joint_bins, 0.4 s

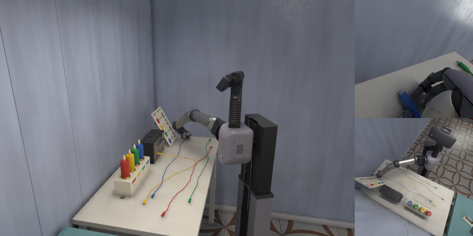R joints 114 70 -18 44 121 59 -28, 158 -753 5, 0 -45 -89, -100 -1 0, 14, tips 14 21 91, 14 58 92, 5 36 62, -9 34 55. Torso joints 775. Base. Camera 625 1319 881, -18 -93 -31, -98 19 -1

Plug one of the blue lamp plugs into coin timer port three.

119 129 135 124 129 128 127 35 128 131 128 128 125 128 128 128 128 128 128 128 128 128 128 128
